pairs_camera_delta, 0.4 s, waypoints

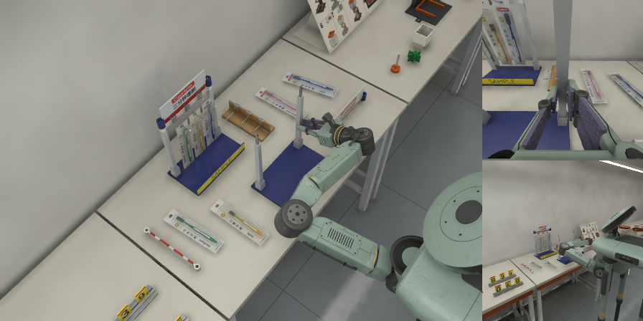R 216 -121 1834, -69 -25 67, 63 -66 40, 15. Base. Camera 1611, -6 -56 -83

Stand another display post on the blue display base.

position x=+0 y=+6 z=+8 grip=-15
